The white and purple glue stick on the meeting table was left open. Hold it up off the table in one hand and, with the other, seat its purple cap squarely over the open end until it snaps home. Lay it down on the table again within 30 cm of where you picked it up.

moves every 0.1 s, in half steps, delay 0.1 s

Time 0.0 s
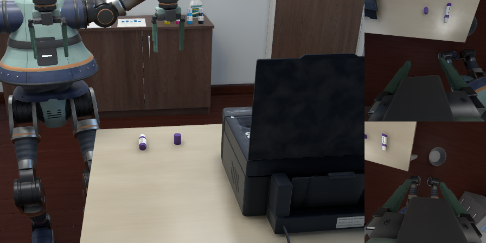C524 R399599586500600500404500471080e329555586 L488603624500600499404500471080e488548696

hold
R500506500 L500506500
R500518500e500518500 L500518500e500518500
R500536500e500536500 L500534500e500536500
R500548500e500546500 L500548500e500546500
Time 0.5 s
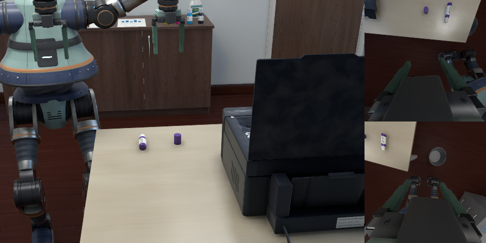C524 R399604586500600500404500471080e329559586 L488607624500600499404500471080e489552696

R500554500e500548498 L500554500e502548500
R500548500e500546498 L500548500e502546500
R500542500e500542500 L500542500e500542500
R500538500e500540500 L500538500e498540500
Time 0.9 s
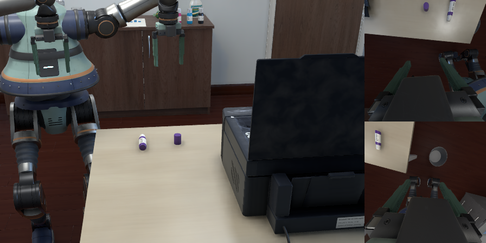C524 R399614586500600500404500471080e329569586 L488618624500600499404500471080e489562696

R500530500e500536502 L500530500e498538500
R500514500e503522504 L500516500e498522500
hold
R500500500
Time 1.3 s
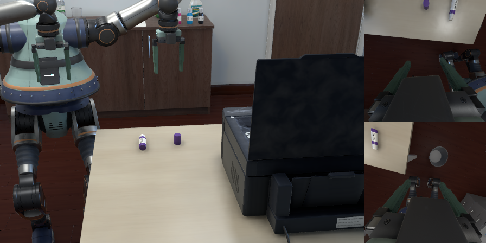C524 R398618586500600500404500471080e329575586 L488622624500600499404500471080e488567696

hold
hold
R504504499502502498466 L501506490500498500466
R508508497505506495500 L503514479498494498500
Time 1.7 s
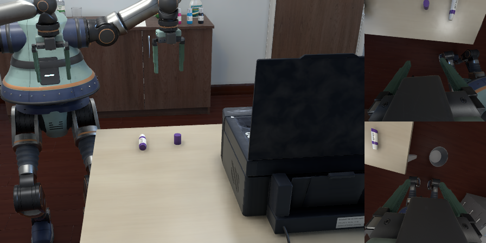C524 R399618586500600500404500471079e329575586 L488623624500600499404500471077e488566695

R513514494511512490500 L507524461495490497500
R521518493516516488500 L509534446494486497500
R527522490520520483500 L511546432493482495500
R529524488522524481500 L513552421491478495500
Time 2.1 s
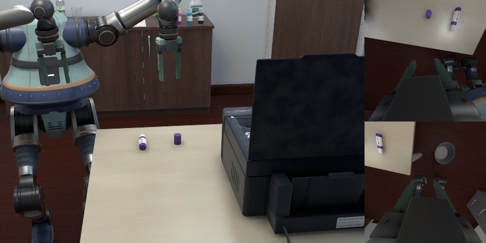C524 R403622584510599511402512483046e328580584 L490630613503600496408501461046e487564686

R529524488522524481500 L515554417489478493500
R531526488522524481500 L515556417489478493500
R531524488522522481500 L515558421489478495500
R529522488522522481500 L514558425489478495500
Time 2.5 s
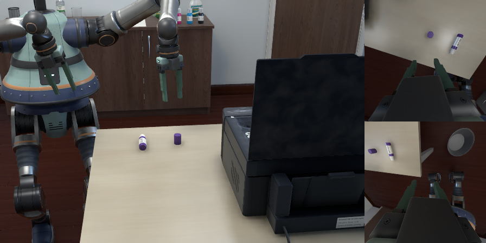C524 R409628581527594523404526504046e325588582 L493642595507599490416501446046e485564670

R529522490520522483500 L513556434491480493500
R523518491518518485500 L513548446491484495500
R517512492512514488500 L509538464494488497500
R511508494507508493500 L505526481496492499500
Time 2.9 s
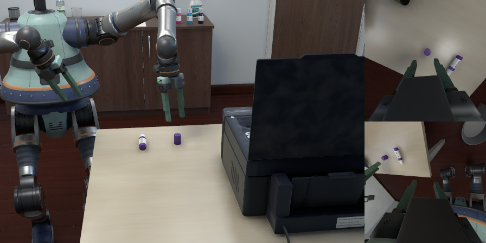C524 R415631579540586530409535521046e323595580 L495653584512598486423500436046e483568658

R506504499504504497500 L503512492
hold
R500500500
hold
hold
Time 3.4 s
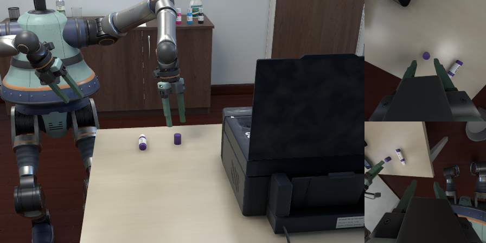C524 R415632579542585531410536523046e323596580 L495654582512598485424500435046e483569657

R504502497502502498500 L500510498
R508506497505506493500 L501524496
R513512494511512490500 L503538492500500498500
R517514492515514490500 L505542489500498498490
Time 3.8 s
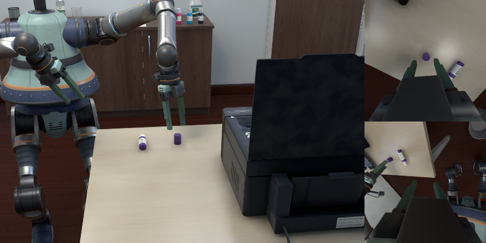C524 R417633579547582532412539529046e322598580 L495659581513598485424500435046e483571655

R517512492513512490500 L505538491
R511508494507508493500 L503526495
R506502497503504495500 L502512498
hold
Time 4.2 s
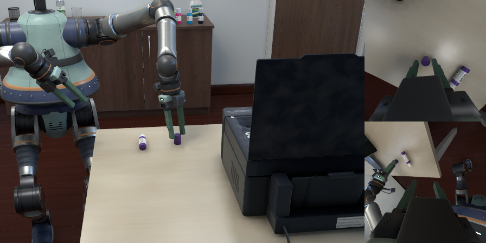C524 R420635577553577534417541537046e321602580 L496665580513598486425500434036e482574652

hold
L500500500500500500464
hold
hold
hold
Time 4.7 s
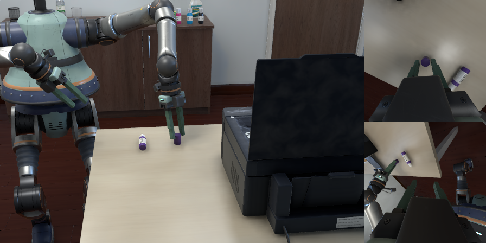C524 R420635577553577535417541537046e321602580 L496665580513598485425500434024e482574652

hold
hold
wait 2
R504504499502504498500 L496488501
R510506497505506495500 L488474498498502500500
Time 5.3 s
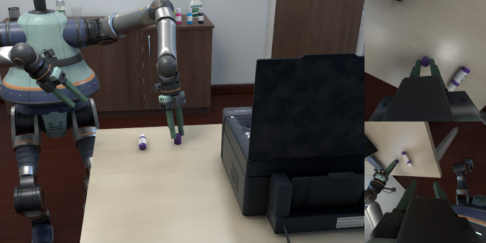C524 R420635577554577534417541538046e321602580 L496664580513598485425500434024e482573653

R515510492511512490500 L465464493492506501500
R521514489516516486500 L440462490484510504500
R524520487520520483500 L421464485477516507500
R530522482522524483500 L410470480473518508500
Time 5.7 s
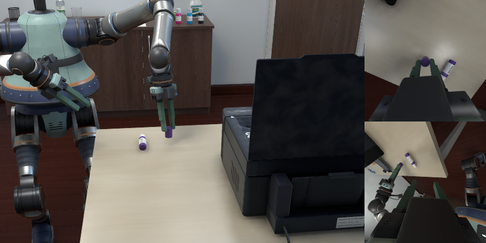C524 R424638575565567536426544551046e320609580 L484656578509596474420491440024e482568658

R532522481524524481500 L402478479471520508500
R530520482522524481500 L400482480471520508500e507496523
R528520482522524481500 L402484479469520508500e506498515
R528520482522524481500 L404486479469520506500e503502506
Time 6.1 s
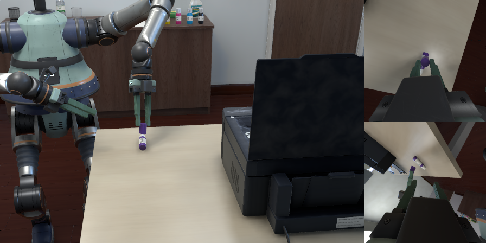C524 R431643571579551533444543571046e319619582 L463652574499588453414475456024e483565663

R526520482520522483500 L408486480473520506500e506510499
R524516485518518485500 L421488485477516505500e505512495
R517512490512514488500 L442490488480512505500
R509508493507510493500 L462494491488508504500
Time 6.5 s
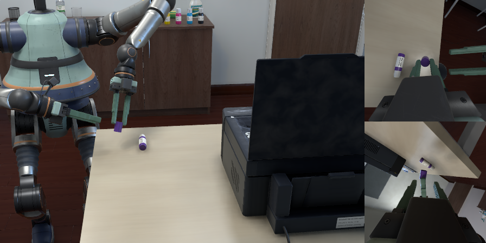C524 R436647568589538527459538583046e319627584 L446649571489578438410465473024e484567662

L483496494494504503500
R502502500 L496498499
R500502500500500500500
hold
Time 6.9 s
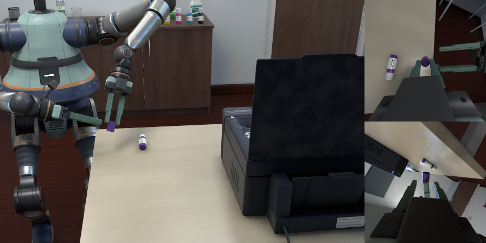C524 R436647567590536525461537584046e319627585 L444648570487576437410464475024e484568662

hold
R511506505
R521512507
R534518511
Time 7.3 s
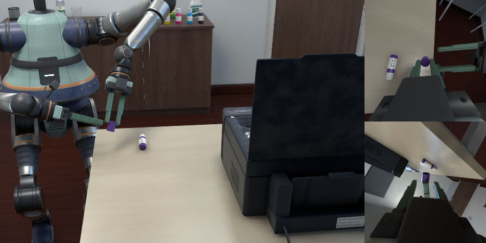C524 R438648568590536526461537584046e321628585 L444648570487576437410464475024e484568662

R540522513500500500489
R534518511
R523512507
R513506504
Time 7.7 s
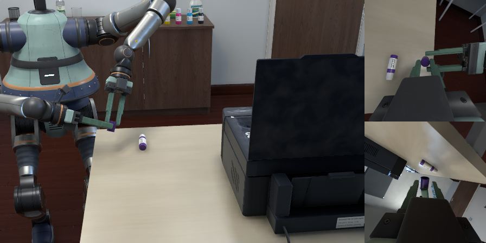C524 R445652571590536526461537584035e328629587 L444648570487576437410464475024e484567662

R504502501
hold
R500500500500502500465
R500500500
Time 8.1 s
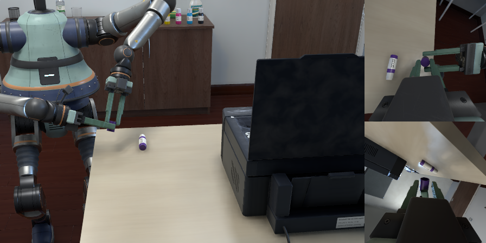C524 R446652571590536525461537584035e328629587 L444648570487576437410464475024e484567662

R500500500500500500500
hold
hold
hold
L502500498500500500510
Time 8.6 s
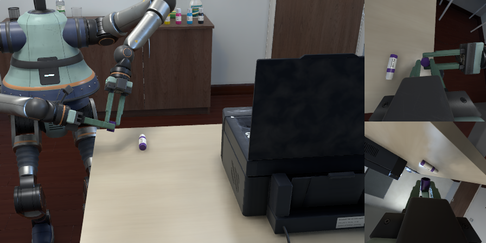C524 R446652571590536525462537584024e328629587 L444649571487576437410464475024e484567662

L502500498500500500509
L500500500
hold
L503496506500500500513
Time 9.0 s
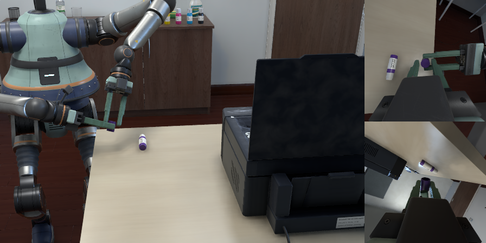C524 R446652571590536525461537584024e328629587 L444649570487576437410464475033e484567661

L506488511
L519484522502502498500
L539490531505504493500
L551502533510508486500
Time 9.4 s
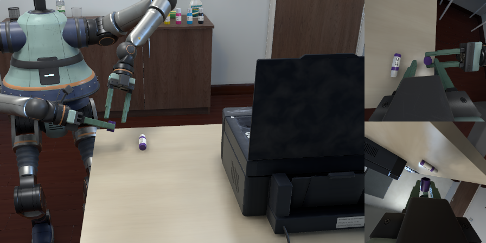C524 R446652571590536525461537584024e328629587 L449646575488578438409466476046e485566668

L556514526515512480500
R498500502498498498500 L557524518519514477500
R499498508494496499500 L557534514521516475500
R498494516490494497500 L547538508519514475500
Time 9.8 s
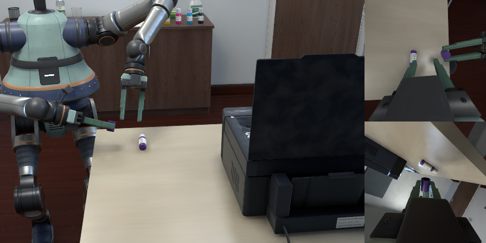C524 R446652572590536526460539583024e328630587 L461651579495586449403484482046e486565669

R495492523483492496500 L538538501517512477500
R495492525483492496500 L528532498514510482500
R497494521488492498500 L516522496508508487500
R498496512492496497500 L506514497
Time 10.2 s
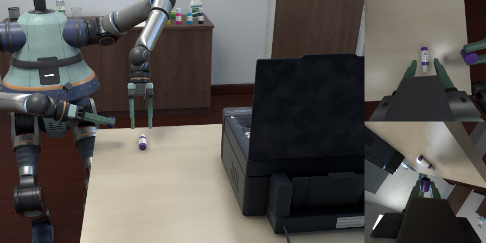C524 R445650576589537527457549576024e325629586 L467658579504591458401499489046e483566662

R499498506496498499500 L502506498502502498500
hold
hold
hold
